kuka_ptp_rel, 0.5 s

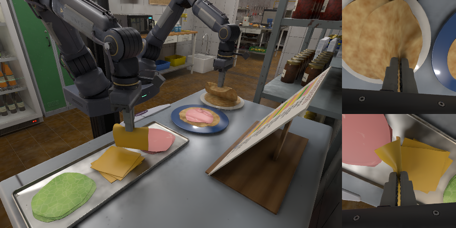R joints 16 33 16 81 -31 69 -24, 528 -297 105, 0 0 -100, 55 -84 0, 4. L joints -7 34 -8 84 -18 64 16, 527 230 101, 0 0 -100, 11 -99 0, 3. Torso joints 524. Base. Camera 920 -577 402, -57 67 -48, 75 66 4

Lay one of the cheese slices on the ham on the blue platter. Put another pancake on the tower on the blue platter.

R: PTP_REL {A1 -12.83, A2 8.18, A3 2.10, A4 -5.49, A5 -2.47, A6 2.96, A7 13.17}
R: GRIP(5.3)
L: PTP_REL {A1 -1.47, A2 -3.23, A3 0.37, A4 -4.53, A5 0.40, A6 7.96, A7 -0.83}
L: GRIP(4.9)
